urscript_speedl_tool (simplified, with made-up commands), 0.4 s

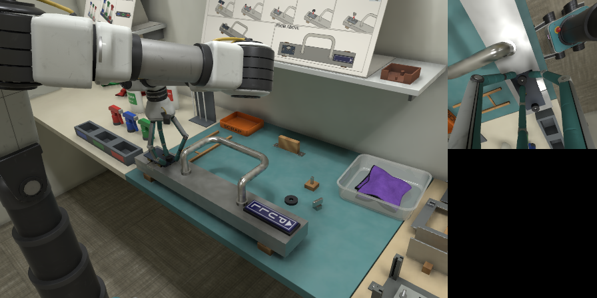R -216 583 922, 0 100 0, -99 0 11, 32, tips 0 -23 199, 20 11 199, -19 11 199. Base. Camera 672, -4 52 85, 100 8 0

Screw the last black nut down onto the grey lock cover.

speedl(in_tool([-0.002, 0.001, 0.000, 0.00, 0.00, -1.98]), a=5)
rq_move(207)
set_thumb([0.000, 0.000, 0.000])
set_index([0.000, 0.000, 0.000])
set_middle([0.000, 0.000, 0.000])
set_base([0.000, 0.000, 0.000])
